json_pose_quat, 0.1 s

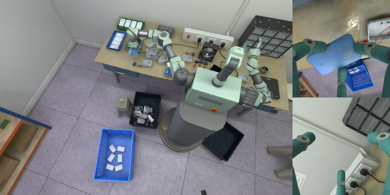R 609 -260 325, 100 -4 -3, -3 5 -100, 100, tips 0 -58 147, 50 29 146, -51 29 147. L 359 715 135, 0 0 -100, 34 -94 0, 54, tips 0 33 139, 33 -16 139, -32 -17 139. Base. Camera -534 227 1275, 38 17 -91, 35 -94 -2
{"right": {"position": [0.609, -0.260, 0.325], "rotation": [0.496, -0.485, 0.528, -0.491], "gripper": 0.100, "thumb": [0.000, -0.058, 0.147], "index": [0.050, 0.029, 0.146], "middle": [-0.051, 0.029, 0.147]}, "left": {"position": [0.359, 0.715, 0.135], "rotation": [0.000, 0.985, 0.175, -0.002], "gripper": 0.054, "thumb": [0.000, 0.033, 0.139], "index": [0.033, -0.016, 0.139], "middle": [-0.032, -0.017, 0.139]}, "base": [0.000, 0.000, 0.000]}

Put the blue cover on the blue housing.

{"right": {"position": [0.597, -0.261, 0.331], "rotation": [0.499, -0.482, 0.525, -0.493], "index": [0.050, 0.029, 0.147]}, "left": {"position": [0.349, 0.714, 0.140], "rotation": [0.000, 0.984, 0.175, 0.004], "gripper": 0.040, "thumb": [0.000, 0.023, 0.135], "index": [0.014, -0.009, 0.131], "middle": [-0.013, -0.010, 0.131]}, "base": [-0.029, -0.006, 0.023]}
